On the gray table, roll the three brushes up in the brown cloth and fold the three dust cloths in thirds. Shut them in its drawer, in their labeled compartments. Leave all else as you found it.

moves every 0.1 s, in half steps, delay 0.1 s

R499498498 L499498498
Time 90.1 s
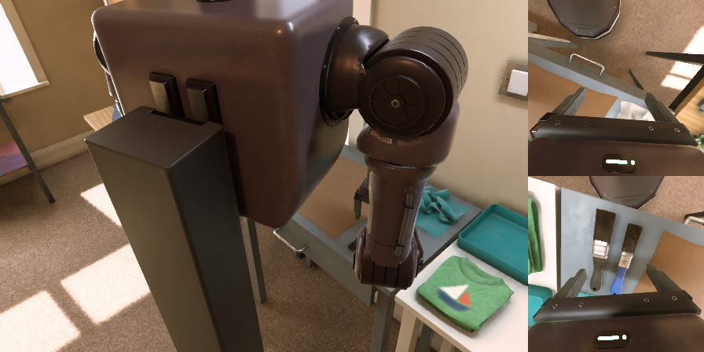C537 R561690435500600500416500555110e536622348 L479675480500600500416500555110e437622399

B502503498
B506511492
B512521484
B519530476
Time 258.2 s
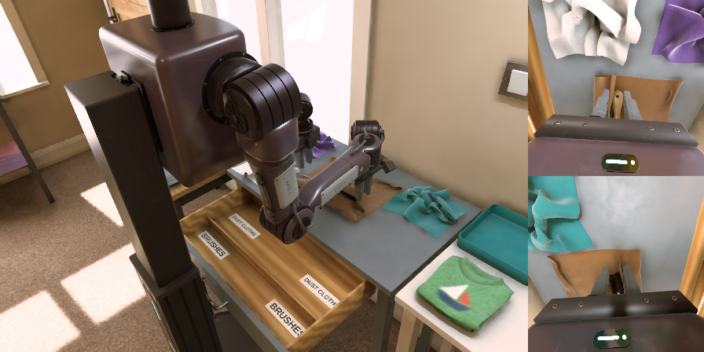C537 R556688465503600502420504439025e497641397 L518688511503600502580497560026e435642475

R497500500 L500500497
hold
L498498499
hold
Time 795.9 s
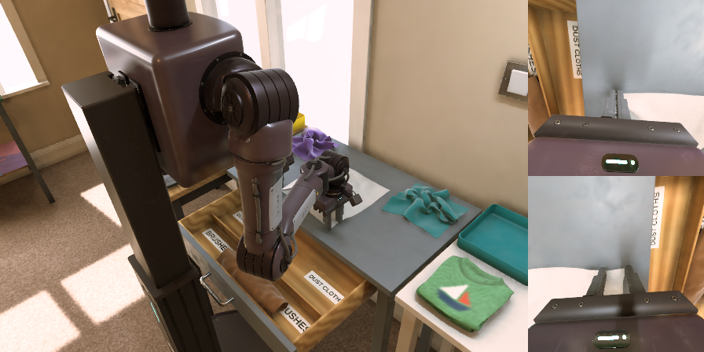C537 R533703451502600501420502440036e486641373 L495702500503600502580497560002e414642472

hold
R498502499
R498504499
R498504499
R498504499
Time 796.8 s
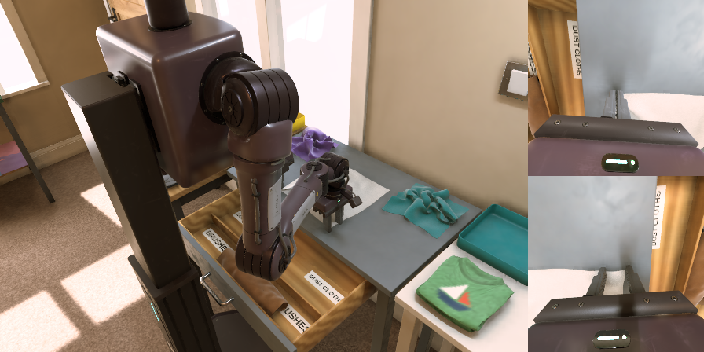C537 R533704451502600502420502440036e485641374 L495702500503600502580496560002e414642472

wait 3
R498502499499500502497
hold
R498504499
R498504499500500500496
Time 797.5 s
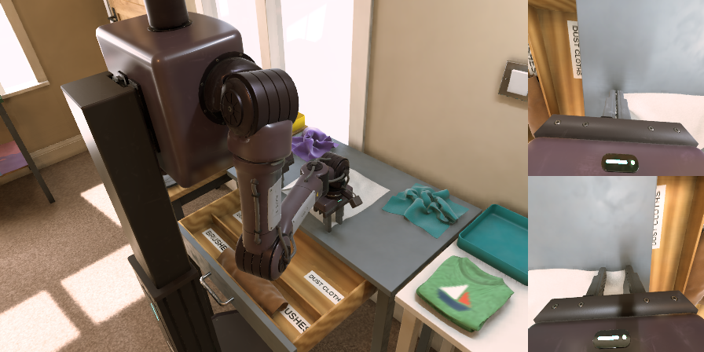C537 R533704451501600501420502440034e485641374 L495702500503600502580497560002e415642472

hold
R497502498498500499497
hold
R500504497499500502497
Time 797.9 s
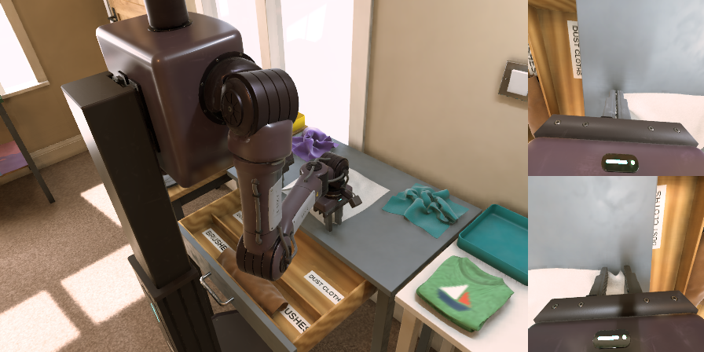C537 R533704451502600501420503440029e486641374 L495702500503600502580497560002e415642472

hold
R498504496500500500497
hold
R498504496499500502497
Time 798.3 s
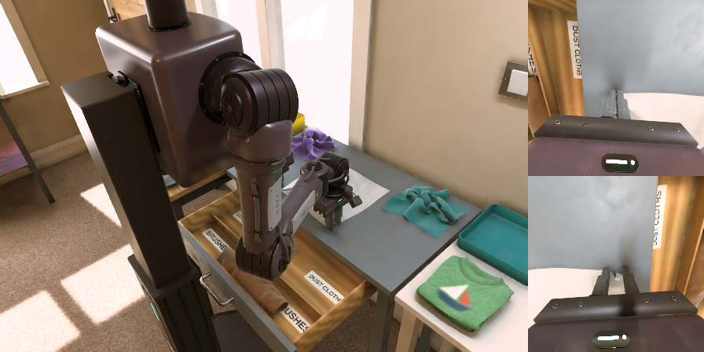C537 R533704451502600502420503440023e486641374 L495702500503600502580497560002e414642472

hold
R497506498499500502497
hold
R498506496498500499497
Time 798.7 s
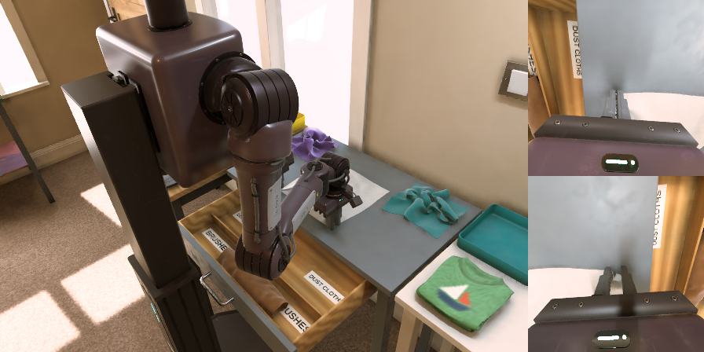C537 R533704451501600502420502440017e485641374 L495702500503600502580496560002e414642472

hold
R498504496499500502497
hold
R497504498499500502497
